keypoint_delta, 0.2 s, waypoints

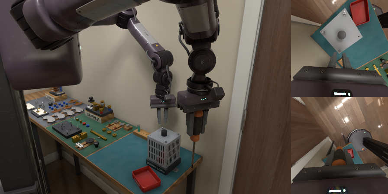R 144 314 548, 0 100 0, -94 0 -34, 29. L 72 453 881, 1 100 0, -100 1 -8, 18. Base. Camera 647, 0 36 93, 100 1 0

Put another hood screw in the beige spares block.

R500499500473501491527501510 L501504498502500514498501484 B500500500
